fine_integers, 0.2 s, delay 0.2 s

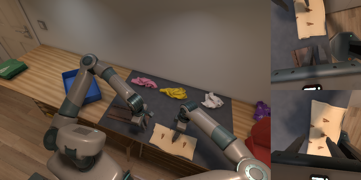R 512 -269 963, 0 0 -100, -99 -14 0, 86. L 424 -83 982, 12 -24 -96, -99 -14 -9, 19. Base. Camera -1 -242 1820, 59 33 -74, 52 -85 3
51179,-26922,96279,23763,-20546,-98,8633,42411,-8289,98224,22716,-19880,3781,1927,0,0,0

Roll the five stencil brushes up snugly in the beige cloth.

51153,-26881,95780,23772,-20549,18,8333,42406,-8304,98236,22719,-19871,3779,1927,0,1,0
